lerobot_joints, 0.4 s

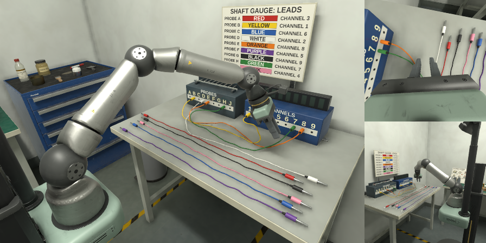R joints -11 54 -57 78 29 45 32, 645 -323 109, 16 -47 -87, -95 -31 0, 22. Torso joints 410. Base. Camera -68 -597 557, 60 64 -47, 70 -71 -7
{"j1.pos": -10.6, "j2.pos": 53.7, "j3.pos": -56.8, "j4.pos": 78.1, "j5.pos": 29.4, "j6.pos": 45.4, "j7.pos": 31.6, "grip.pos": 20, "t1.pos": 410.1, "forward.pos": 0.0, "left.pos": 0.0, "turn_left.pos": 0.0}

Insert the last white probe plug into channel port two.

{"j1.pos": 0.7, "j2.pos": 59.7, "j3.pos": -58.3, "j4.pos": 67.1, "j5.pos": 30.0, "j6.pos": 52.3, "j7.pos": 39.6, "grip.pos": 20, "t1.pos": 410.1, "forward.pos": 0.1, "left.pos": 0.0, "turn_left.pos": 0.0}
